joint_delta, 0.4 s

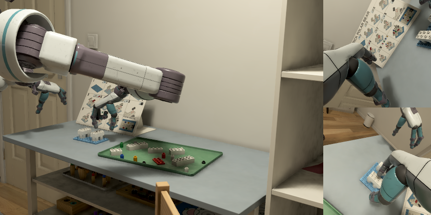R joints 90 54 -75 103 103 -62 -56, 647 -165 82, 1 1 -100, -7 100 1, 37, tips 21 20 153, 22 98 155, 9 56 85. L joints 77 52 -67 129 13 -74 40, 679 148 142, 40 26 -88, -84 48 -24, 119, tips 22 14 152, 30 -130 154, 6 -130 154. Torso joints 429. Camera -1048 -1081 567, 92 34 -20, 35 -94 3

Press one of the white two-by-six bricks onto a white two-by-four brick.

R516536502422601293169523t500482500i500517500m500499507 L499500500499500501500500
